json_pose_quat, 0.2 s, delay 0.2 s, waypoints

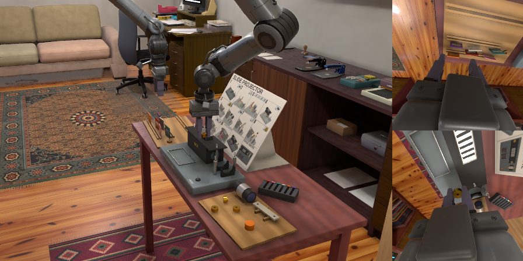R 184 -102 161, 0 0 -100, 94 -33 0, 21. L 267 398 171, 0 0 -100, -27 -96 0, 59. Base. Camera -540 -1175 718, 50 77 -39, 84 -54 1
{"right": {"position": [0.184, -0.102, 0.161], "rotation": [0.000, -0.815, -0.579, -0.002], "gripper": 0.021}, "left": {"position": [0.267, 0.398, 0.171], "rotation": [0.000, 0.991, -0.137, -0.001], "gripper": 0.059}, "base": [0.000, 0.000, 0.000]}

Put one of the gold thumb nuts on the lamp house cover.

{"right": {"position": [0.223, -0.008, 0.167], "rotation": [-0.001, -0.788, -0.616, 0.000], "gripper": 0.000}, "left": {"position": [0.268, 0.398, 0.171]}}
